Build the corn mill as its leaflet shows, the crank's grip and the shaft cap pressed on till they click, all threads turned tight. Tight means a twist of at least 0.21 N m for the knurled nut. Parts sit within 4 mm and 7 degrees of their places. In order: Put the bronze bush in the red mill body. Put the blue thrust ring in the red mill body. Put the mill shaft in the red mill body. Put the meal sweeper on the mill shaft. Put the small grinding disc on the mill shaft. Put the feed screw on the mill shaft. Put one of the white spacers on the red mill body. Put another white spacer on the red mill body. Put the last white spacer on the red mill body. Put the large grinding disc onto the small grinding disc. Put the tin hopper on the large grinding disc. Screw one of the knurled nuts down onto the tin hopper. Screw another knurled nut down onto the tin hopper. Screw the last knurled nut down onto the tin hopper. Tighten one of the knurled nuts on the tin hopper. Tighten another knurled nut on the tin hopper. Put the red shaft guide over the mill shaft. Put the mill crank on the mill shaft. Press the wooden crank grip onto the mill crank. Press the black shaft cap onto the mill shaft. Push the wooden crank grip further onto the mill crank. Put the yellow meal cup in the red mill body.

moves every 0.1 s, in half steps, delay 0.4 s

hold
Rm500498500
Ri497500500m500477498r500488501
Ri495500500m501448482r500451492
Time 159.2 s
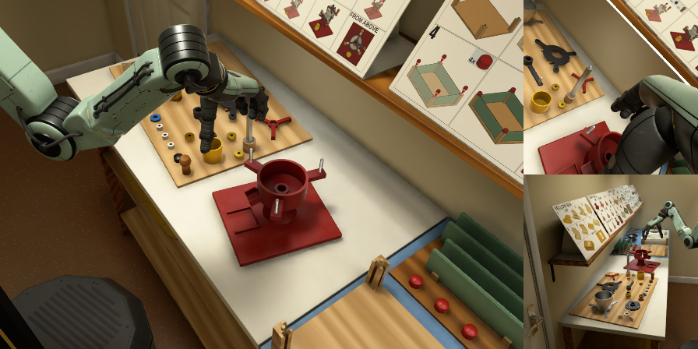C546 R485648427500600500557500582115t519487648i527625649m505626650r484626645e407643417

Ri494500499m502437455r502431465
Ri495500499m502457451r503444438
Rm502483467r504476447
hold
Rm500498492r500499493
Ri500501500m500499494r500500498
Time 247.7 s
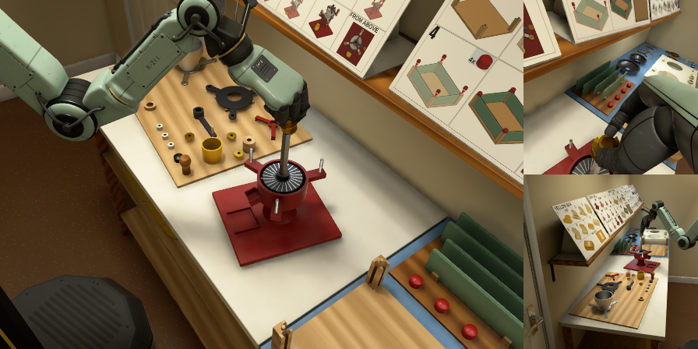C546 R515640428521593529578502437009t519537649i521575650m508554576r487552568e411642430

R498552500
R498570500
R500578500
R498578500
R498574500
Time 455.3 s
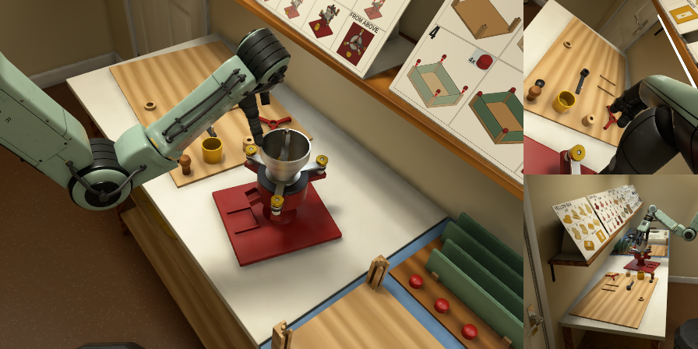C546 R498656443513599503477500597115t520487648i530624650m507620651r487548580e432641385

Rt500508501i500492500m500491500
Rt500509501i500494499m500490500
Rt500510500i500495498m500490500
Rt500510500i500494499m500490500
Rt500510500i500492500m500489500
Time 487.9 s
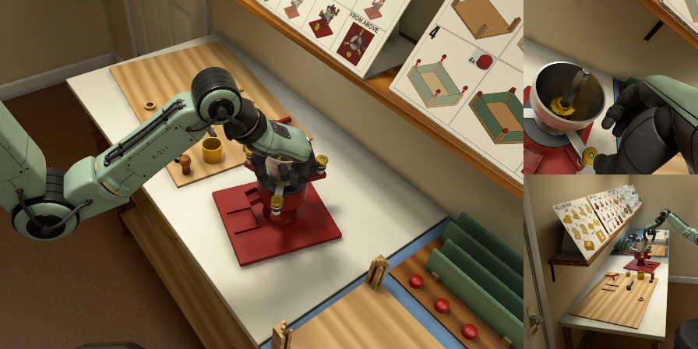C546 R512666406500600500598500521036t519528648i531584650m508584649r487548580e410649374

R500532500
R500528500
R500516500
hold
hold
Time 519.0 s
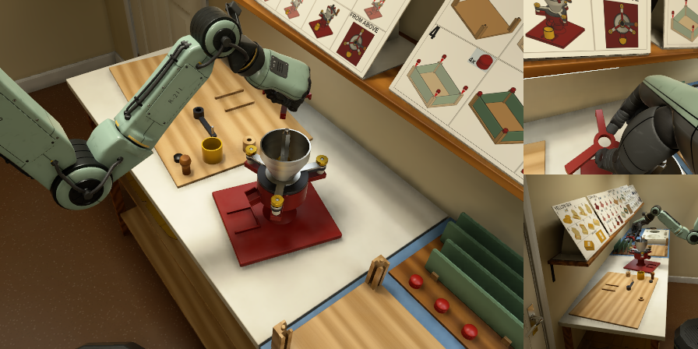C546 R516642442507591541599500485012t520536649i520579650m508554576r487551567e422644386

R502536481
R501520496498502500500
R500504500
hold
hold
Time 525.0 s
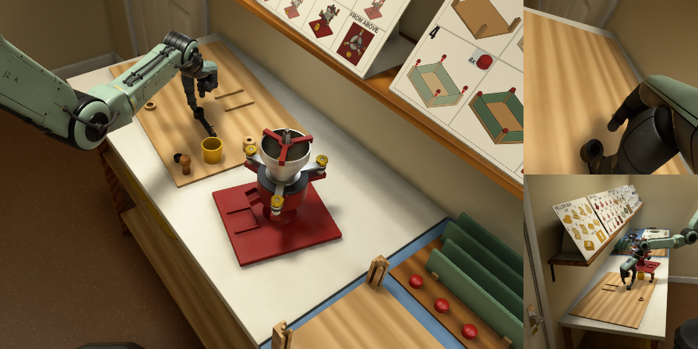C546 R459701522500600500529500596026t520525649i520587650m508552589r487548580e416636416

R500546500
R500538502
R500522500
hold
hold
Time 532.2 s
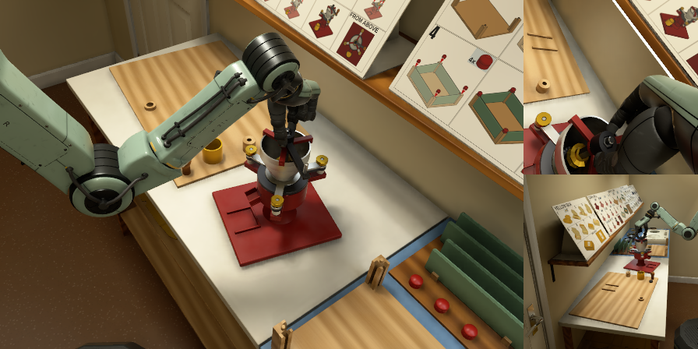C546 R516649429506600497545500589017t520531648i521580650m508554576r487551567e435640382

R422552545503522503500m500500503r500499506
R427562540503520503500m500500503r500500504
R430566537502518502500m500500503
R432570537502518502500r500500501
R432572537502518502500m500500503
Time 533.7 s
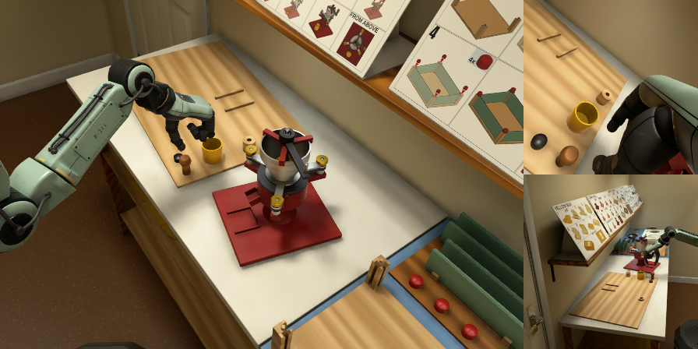C546 R459689460501600499584500554023t520527648i520586650m508553589r487548579e392650369

hold
hold
hold
R500522502
R500542502
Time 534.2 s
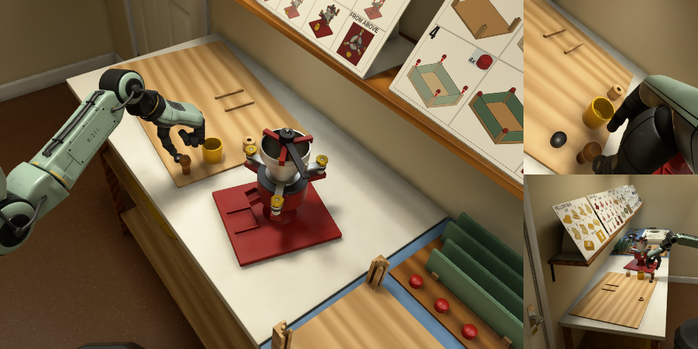C546 R456693462500600500586500552023t520527648i520586650m508553590r487548579e391650368

R500546500
R500538500
R500522498
hold
R500500500
hold
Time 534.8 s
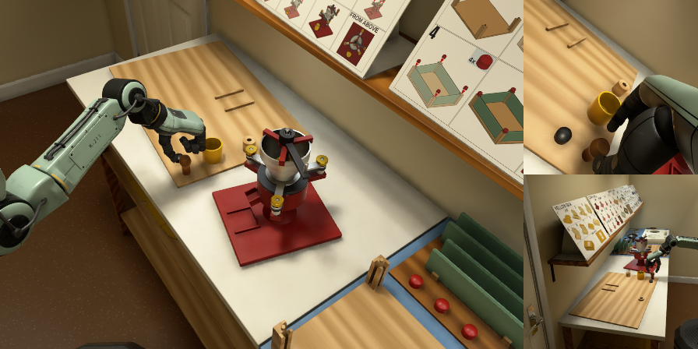C546 R456701462500600500585500552023t520527648i520586650m508553590r487548579e391650367

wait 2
Rt500503500i500495500
Rt500505500i500494500
Ri500494500
Rt500504500i501493500
Rt500503500i501494500
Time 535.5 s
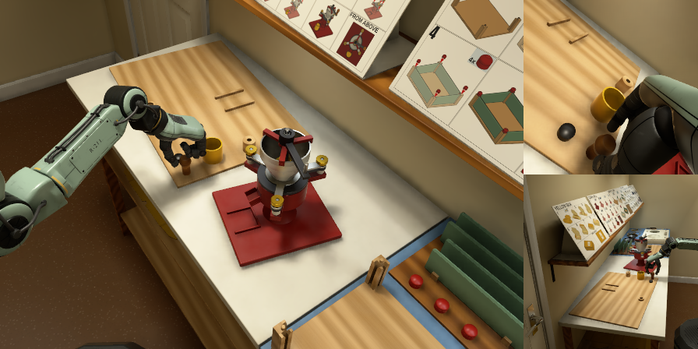C546 R456703462500600500586500552022t520527648i520585650m508553590r487548579e391650367

Rt500504500i501493500
Rt500506499i501493498m500500499
Rt502519495i503480493m500500497r500501497
Rt503531489i505470487m500499496r500500496
Rt504535487i506468486m500500496
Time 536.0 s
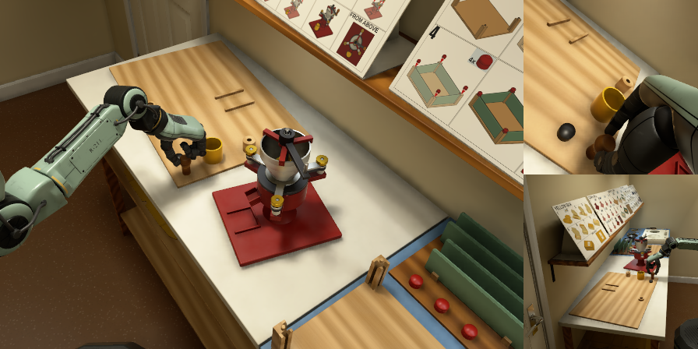C546 R456703462500600500586500552013t520532649i521576651m508553590r487548579e391650367

R500486500t504536486i506466485m500500496r500500497
R502462498t504535487m500500496r500500497
R510434492m500500496r500500497
R524414480m500500496r500501497
R538410469m500500496r500501497
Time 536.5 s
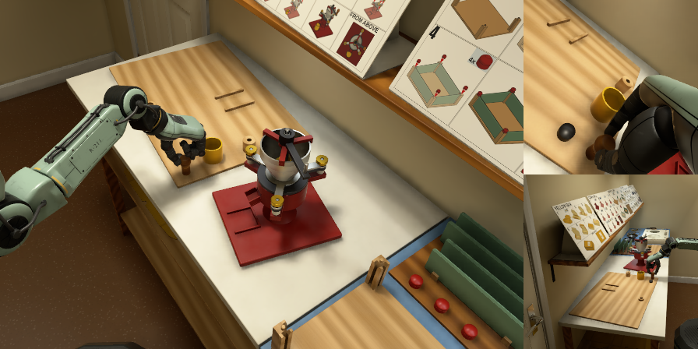C546 R456701462500600500586500552010t520534648i521574650m508553584r487549574e391650367

R549416461
R557422453m500501497r500501497
R562426448
R564430447
R564432447r500501499
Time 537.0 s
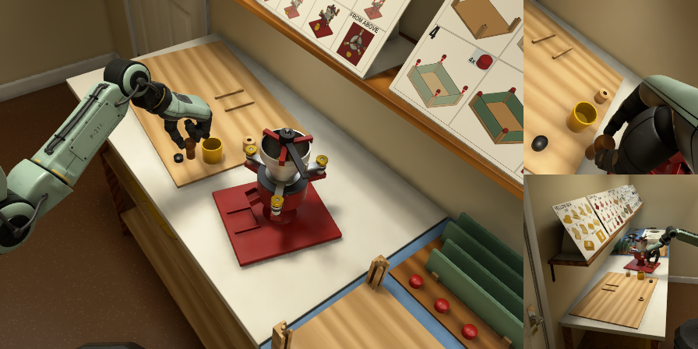C546 R464680456500600501586499552010t519534648i522574650m508553578r487550570e392650369

R566430447
R564430447
R564432447
R566434447
R568436445
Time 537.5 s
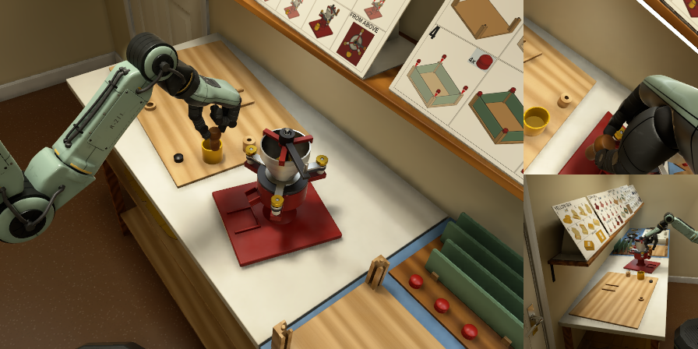C546 R481660441500600501585499552010t519534648i522574650m508554576r487551567e401650376

R569440442t506535486i505467485
R571446442
R575452439
R578466436
R580482434
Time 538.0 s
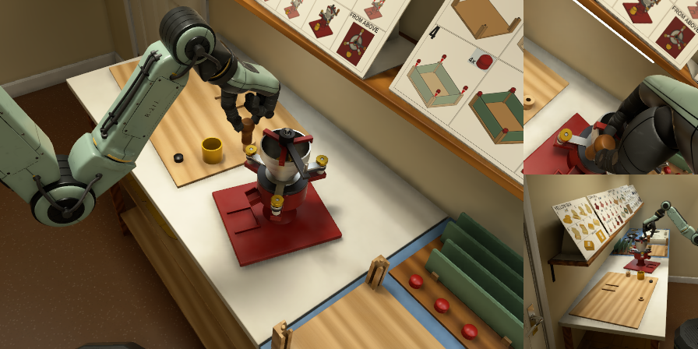C546 R502641424500600501585500552010t520534648i521574650m508554576r487551567e420646381

R569494442
R550502459
R529506475
hold
hold
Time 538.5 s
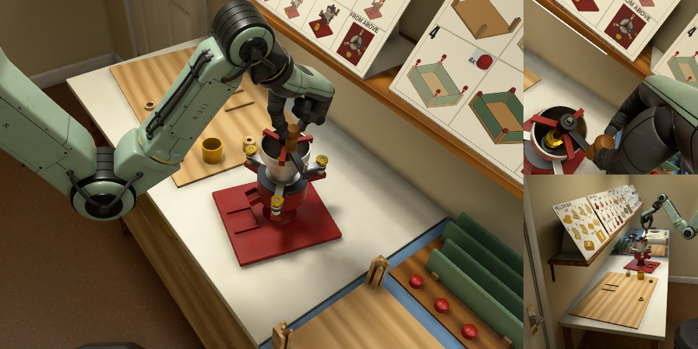C546 R522635407499600501585500552010t521535648i521574650m508554576r487551567e439639377

hold
hold
hold
R502500498502500500500t503534486
R502502498502500502500
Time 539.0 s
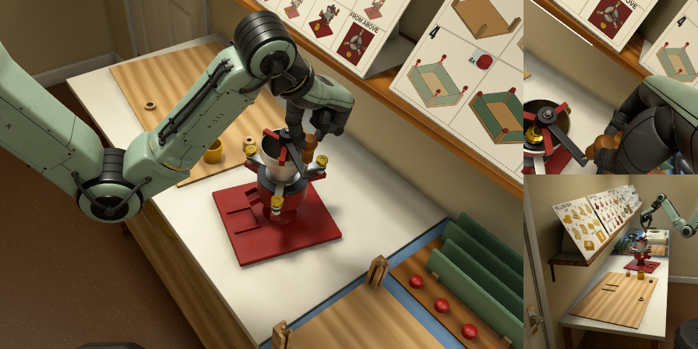C546 R524635405500600500585500552010t521535648i521574650m508554576r487551567e440638376

R502502498502500502500
R502500498504500501500
R502502498
R502502498502500502500
R502502498502500502500
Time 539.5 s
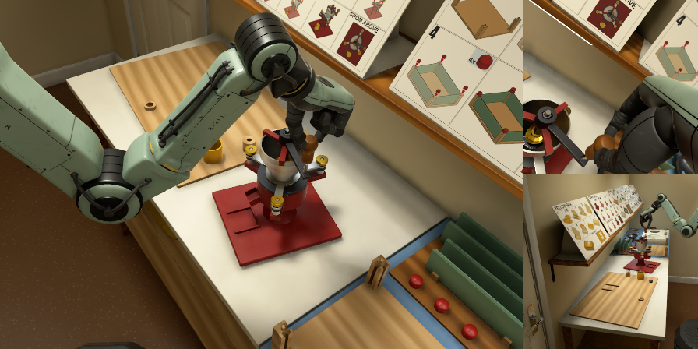C546 R525636405499600502585499552010t521535648i521574650m508554576r487551567e440638375

R500502498502500502500
R500506500
R500508500
R500508500
R500508500
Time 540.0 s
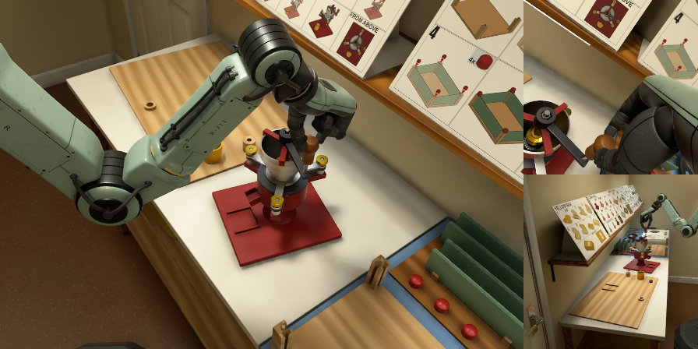C546 R525636404498600505585499552010t521535648i521574650m508554576r487551567e441638374

R498508500
R498510500
R500510500
R500508500
R500508500
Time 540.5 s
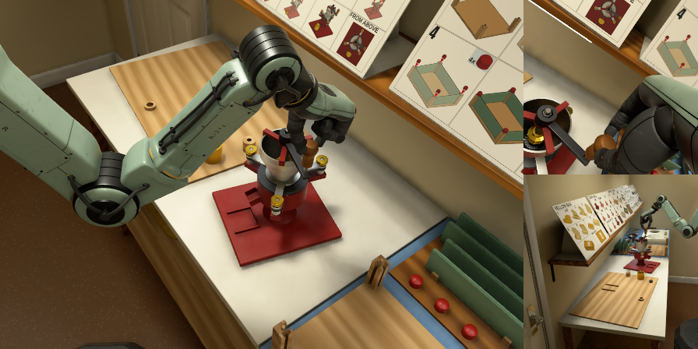C546 R525639404498600505586499552010t521535648i521574650m508554576r487551567e439639374

R500510500t502534487
R498510500
R498508500
R498508502
R500506502
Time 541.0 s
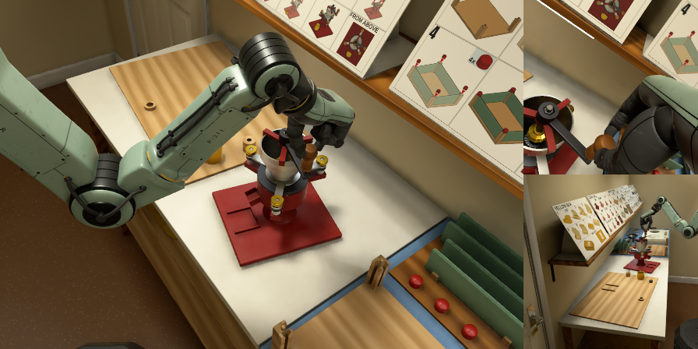C546 R525641404498600505585499552010t521535648i521574650m508554576r487551567e438640374

hold
hold
R500506500
R500512500
R500516500
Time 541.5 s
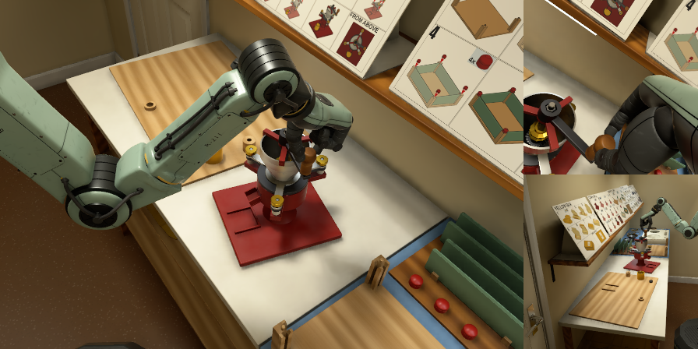C546 R525643405498600505585499552010t520535648i521574650m508554576r487551567e436640374

R498522500
R498526500
R500528502
R500528502
hold
R499518504
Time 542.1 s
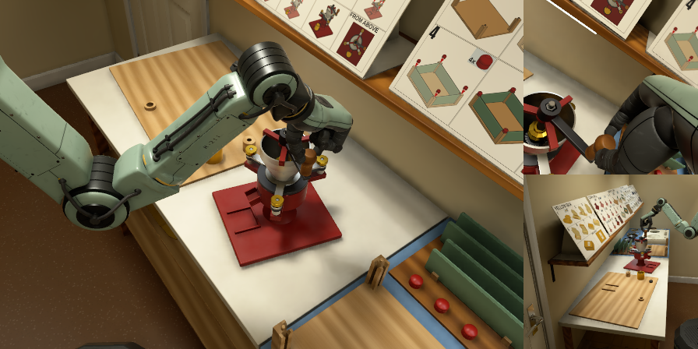C546 R525644404499600505586498552010t520535648i521574650m508554576r487551567e435640374

R499508504
R499502504
R501496504
R498496502
R498498502
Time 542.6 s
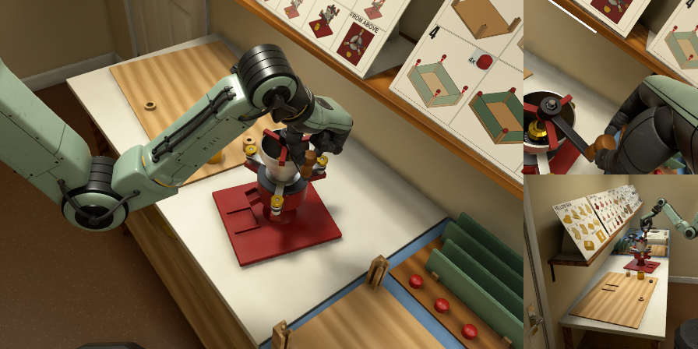C546 R525644404498600505586499552010t520535648i521574650m508554576r487551567e436640374

hold
hold
hold
Rt502518495i503482494
R500498500t500501500i500499500
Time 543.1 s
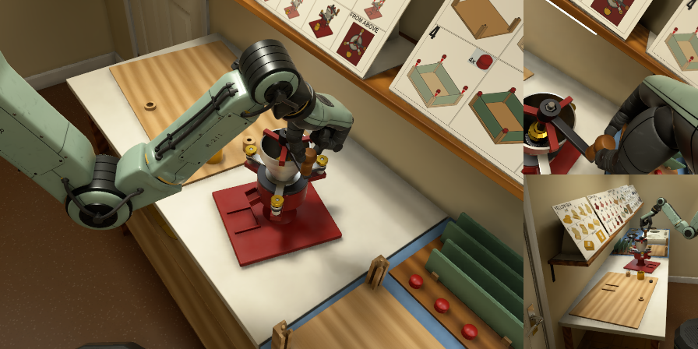C546 R525643405498600505585499552010t520535648i521574650m508554576r487551567e436640374

Rt500499500i500501500
R500494500
R495476505t500500499i500500499
R484462514500502500500t500499500i500501500
R459472537t500496500i499506500m500500502r500499503
R433490561498502500500t500493500i499509500m500500505r500499506
R423508570t500495501m500499505r500499506
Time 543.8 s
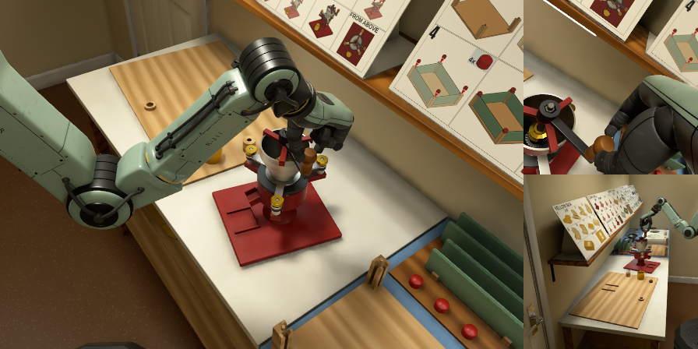C546 R525641405498600505586499552013t520533648i521575650m508554576r487551567e437640374

R423524570498502500500m500499508r500499507
R428538565500504500500r500499506
R431548562500504500500t500501500m499501504r500499504
R433556559m500500503r500499502
R435560559500502500500m500500503
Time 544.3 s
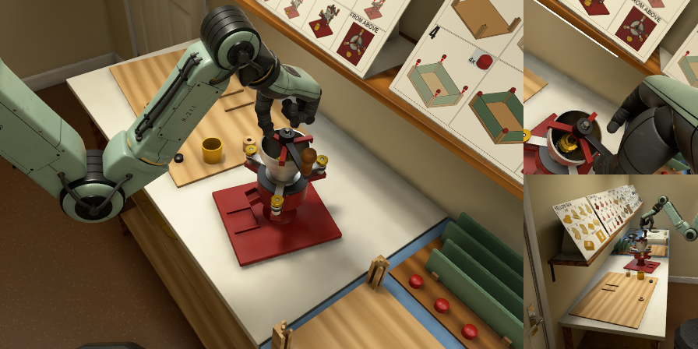C546 R508640421499600503587500550023t519526649i520585650m508552583r487550575e427643380

R439562558r500500501
R438564556500502500500
R440566554500502500500m500500501
R442568553500502500500
R440568554500502500500
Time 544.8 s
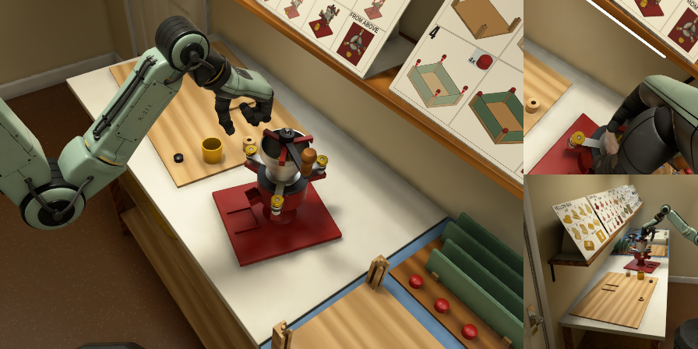C546 R490655437499600503588500547023t519527649i520585650m508552589r487548579e408649379

R440568554
R442568553500502500500
R442568553
R440570554500502500500
R440568554500502500500
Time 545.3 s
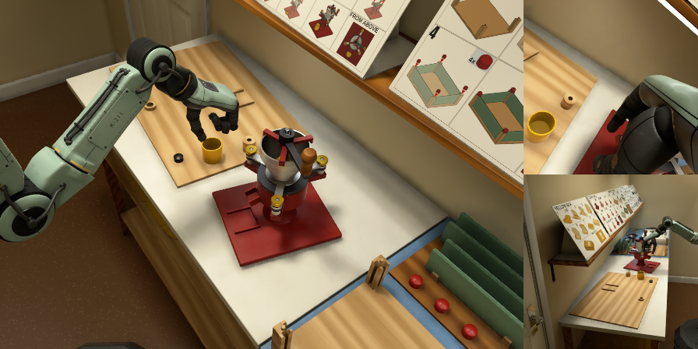C546 R471676454500600501589500545023t519527649i520585650m508552589r487549580e396650374

R442568553500502500500
R445564551
R457552540
R471538527
R486520511
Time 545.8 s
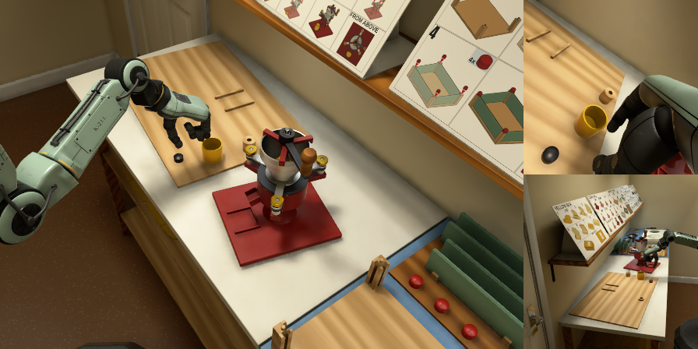C546 R456694468500600500590500543023t519527649i520585650m508552589r487549580e394650374

R497506503500502500500
R500500500
hold
R500502500t500502500i500499500
R500520500t500505499i500497499
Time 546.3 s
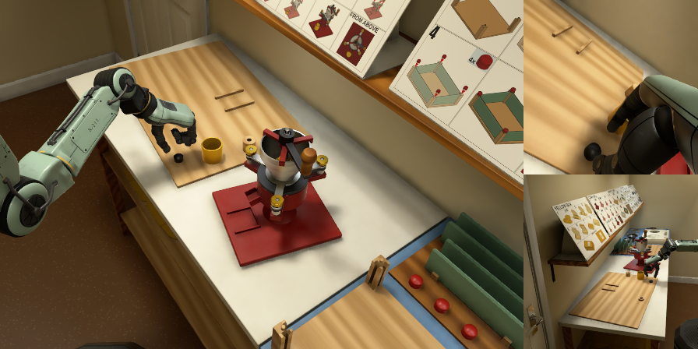C546 R449703474500600500591500542023t519527649i520585650m508552589r487549580e395650376

R500540500t500501500i500499500
R502544500
R500538500
R500522500
hold
R500500500
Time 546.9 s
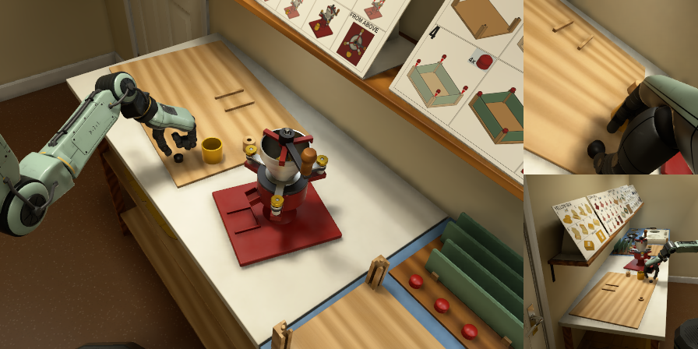C546 R449710474500600500591500542020t519529649i520584650m508552589r487549580e395650377

hold
Rt500502500i500499500
Rt500505500i500495500
Rt500505500
Rt500505500i500495500
Rt500505500i501495500
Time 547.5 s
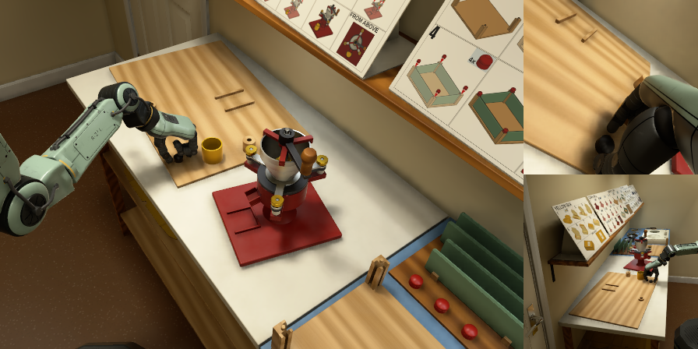C546 R449712474500600500591500542019t519530649i520584650m508552589r487549580e395650377

Rt500505500i501495500
Rt500505500i501494500
Rt501507498i501492498m500500499r500500499
Rt502519493i503480493m500500497r500500497
Rt503531487i505468487m500500496r500500496
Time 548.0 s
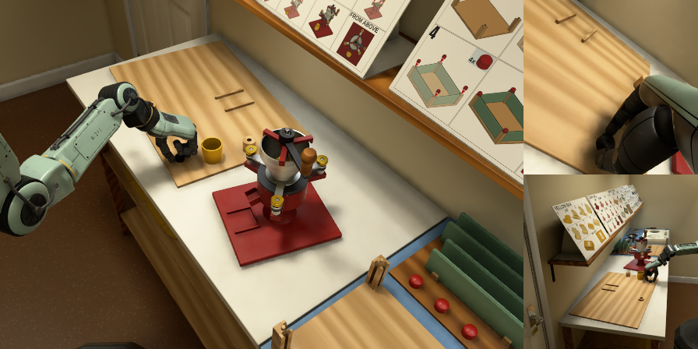C546 R450712474500600500591500542010t520536649i521579651m508552589r487549580e395650377

R500498500t504534486i506467486m500500496r500500496
R503476497i506467486m500500496r500500497
R509452494m500500496r500500497
R523432485m500500496r500500497
R537420474m500500496r500501497
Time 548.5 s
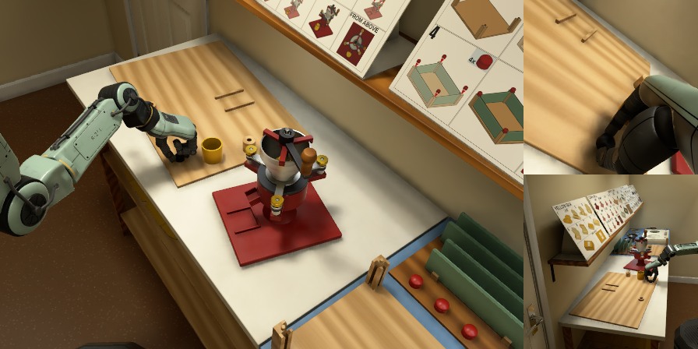C546 R449712474500600500591500542007t519538648i521576650m508553585r487549576e395650377

R548418467t507533487m500500496r500501497
R556420464
R558422463m500501497r500501497
R558424463
R558426463
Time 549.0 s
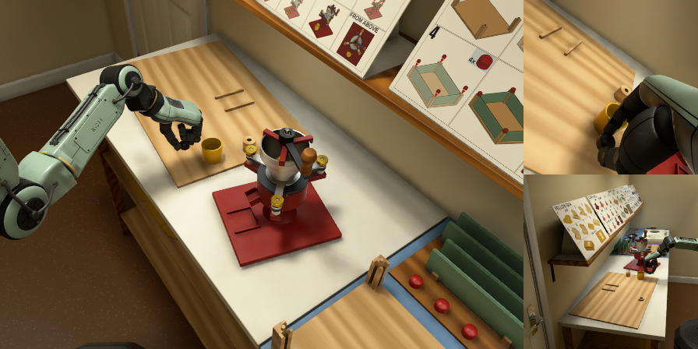C546 R457694469500600500591500542006t517539648i523576650m508553579r487550571e395650375

R559428461t508533486r500501499
R561428458
R563430458
R566434457
R568438457
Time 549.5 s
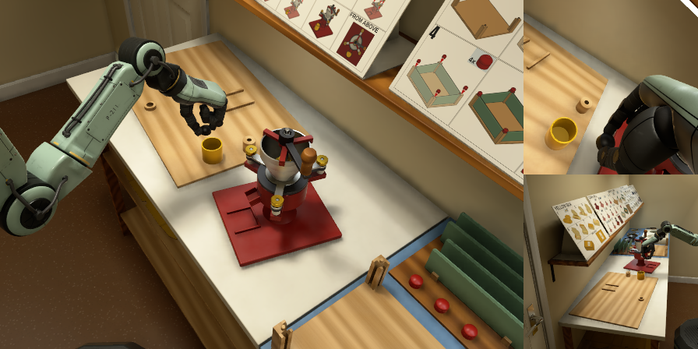C546 R475670457500600500591500542007t518539648i523576650m508554576r487551567e400650379

R570440454
R572444452t508533487
R573450452
R575454449
R577458449
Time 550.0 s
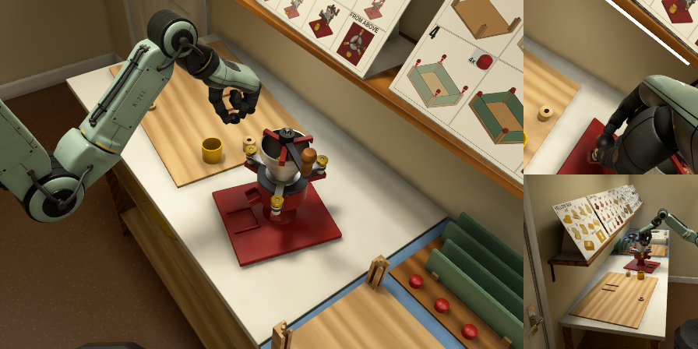C546 R494652444500600500591500542007t519539648i523576650m508554576r487551567e412647385

R573468452
R554494464
R530516479
R510516492
R500506498
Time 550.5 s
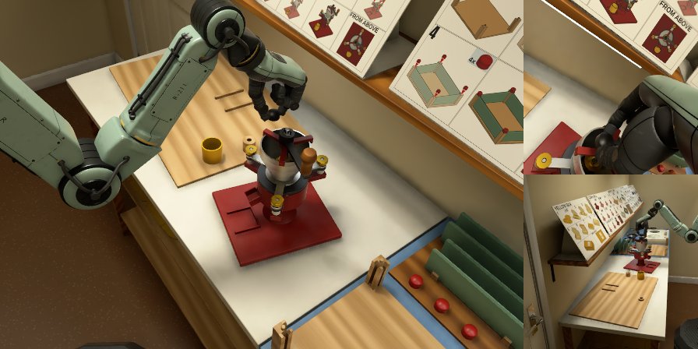C546 R513642432500600500591500542007t521539648i523576650m508554576r487551567e430641387

hold
hold
hold
hold
R498502498
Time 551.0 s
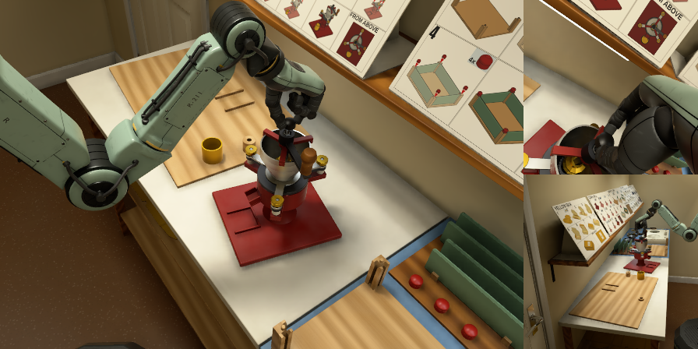C546 R517644429500600500591500542007t521539648i523576650m508554576r487551567e430641385

R495502497498500500500
R495502497t507533486
R498504498
R500506500
R500506500
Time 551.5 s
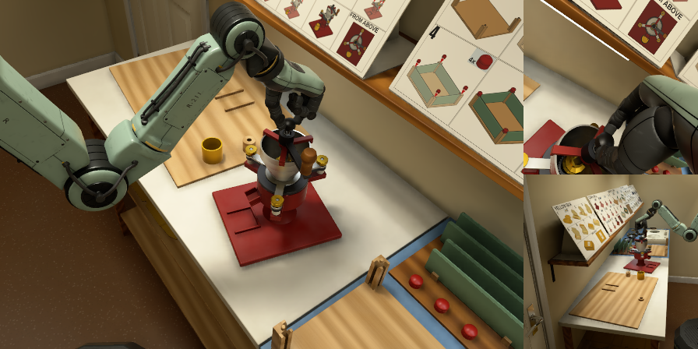C546 R516645428500600499591501542007t521539648i523576650m508554576r487551567e430642385

R500506500
R500508500
R500510500
R500500500
hold
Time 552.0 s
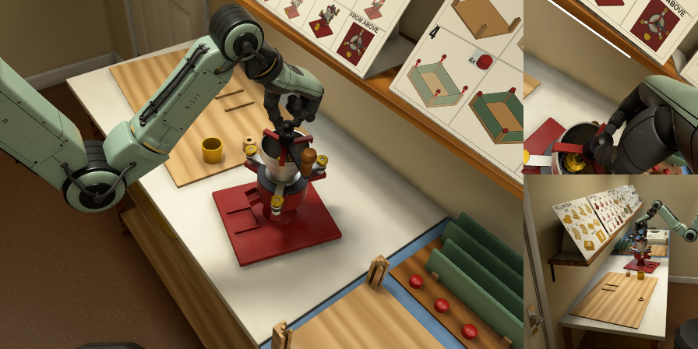C546 R516646428500600499591500542007t524539648i523576650m508554576r487551567e429642385

hold
hold
hold
Rt503533487
hold
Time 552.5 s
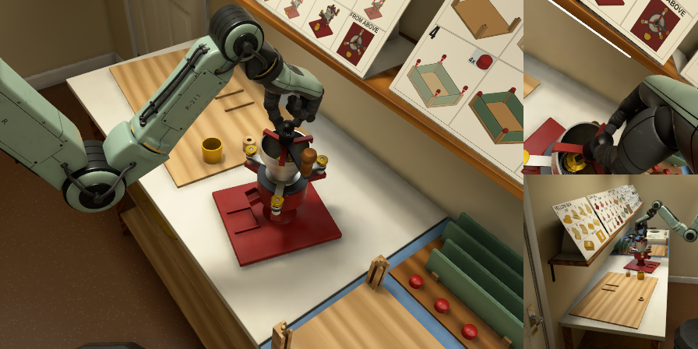C546 R516646428500600499591501542007t524539648i523576650m508554576r487551567e429642385

R500498500
R500492500
R500492500
hold
hold
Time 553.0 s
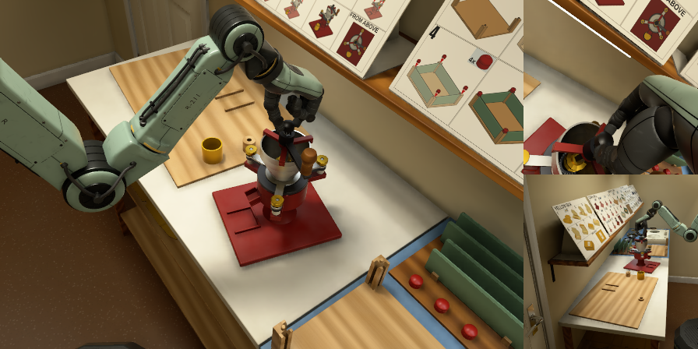C546 R516646428500600499591501542007t523538648i523576650m508554576r487551567e429642385

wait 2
R500500500498500500500
hold
R498500500498500500500
R498502500
R500502500498498500500
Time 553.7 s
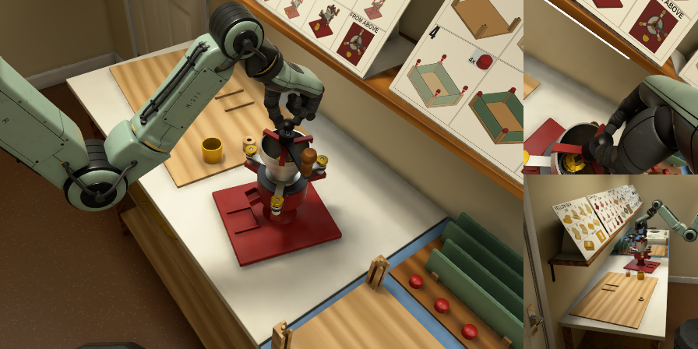C546 R516645428500600498591501542007t523538648i523576650m508554576r487551567e430642385

R500502498
R500504500
R500506500
R500506500
R500508500
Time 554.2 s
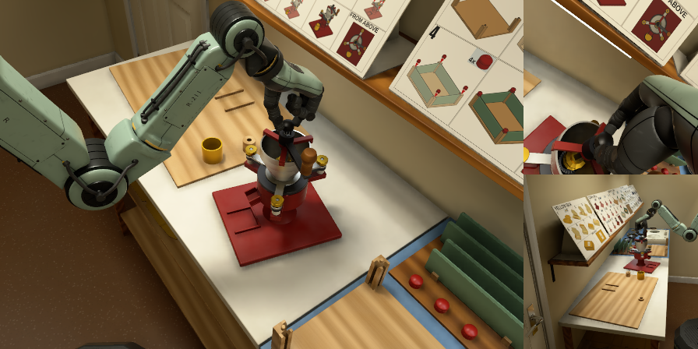C546 R516645428499600497590502543007t523538648i523576650m508554576r487551567e430641385

R500510500
R500508500t502533487i504466485
R500506500
hold
hold
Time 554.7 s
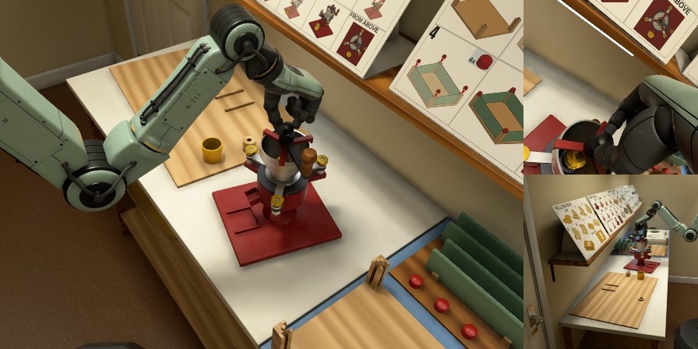C546 R516647428499600497590502543007t523538648i523576650m508554576r487551567e429642385

R500506500
R500510500
R500514500
R500518500
hold
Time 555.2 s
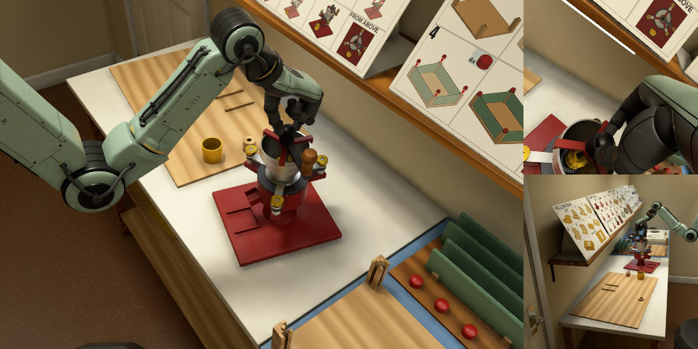C546 R516648428499600497590502543007t522538648i522576650m508554576r487551567e429642385

R500512500
R500506500
R498498502
R498498502
hold
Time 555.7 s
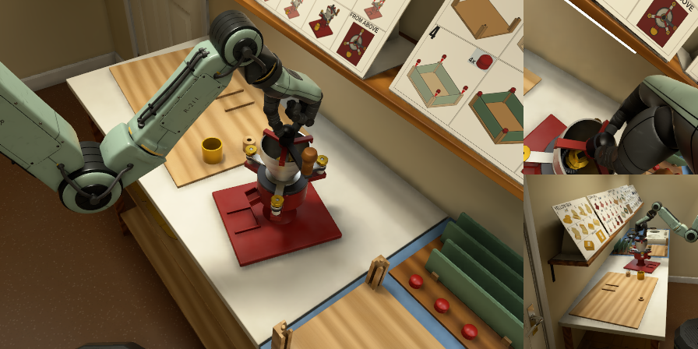C546 R516649428500600497590501543007t522538648i522575650m508554576r487551567e428642385

hold
hold
hold
R500498500t502518495i502483495
Rt500501500i500499500
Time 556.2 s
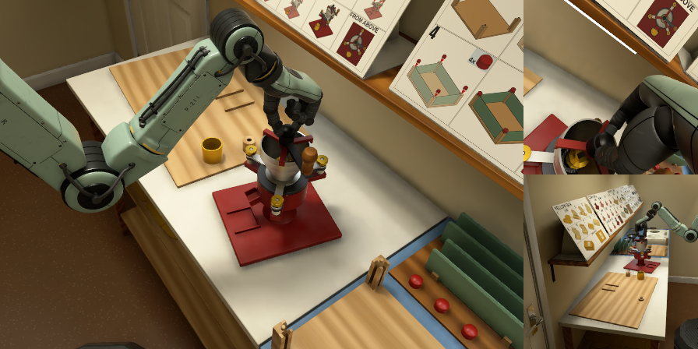C546 R516648428499600497590502543008t521538649i522575650m508554576r487551567e428642385

R500496500t500499500i500501500
R500494500
R503476493500502500500t500500499i500500499
R508458482
R520460451502506500500t500495500i499504500m500500501r500499501
R532472421504510499500t499491500i499509500m500499507r500498506
R533486415504510499500t499491500i499509500m500498509
